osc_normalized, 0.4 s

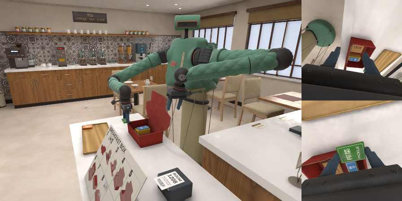R 708 29 974, 0 0 -100, -30 -96 0, 70. L 582 367 1125, 3 -22 -97, 96 -26 9, 60. Base. Camera 1375 1091 1499, -62 -73 -29, -76 65 0

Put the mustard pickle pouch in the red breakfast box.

[-0.254, 0.524, 0.041, 0.007, -0.007, 0.030, -0.18, 0.000, 0.000, 0.000, 0.000, 0.000, 0.000, -0.09, 0.000, 0.000, 0.000]
